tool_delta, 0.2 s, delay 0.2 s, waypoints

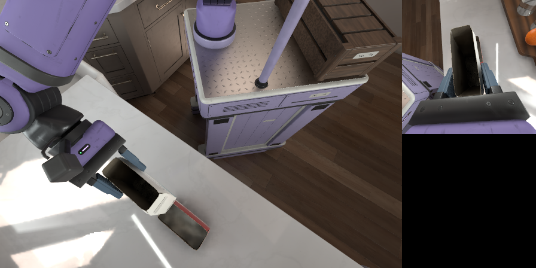R -137 320 52, 59 68 -44, -59 -1 -81, 48. Camera 569, 0 92 40, 100 0 0

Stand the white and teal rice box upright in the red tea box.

R554488561500501500497
